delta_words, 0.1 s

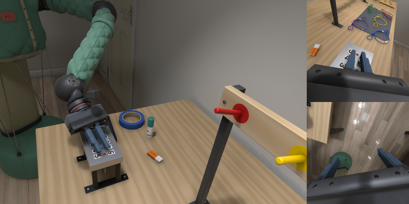R -565 263 439, 0 100 0, -50 0 -86, 110. L -112 451 459, 57 56 -60, -72 0 -69, 15. Camera 583, 5 53 85, 100 -9 0

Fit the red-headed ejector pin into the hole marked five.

R right 0 tipaway 0 L left 4 up 23 away 4 tipaway 0
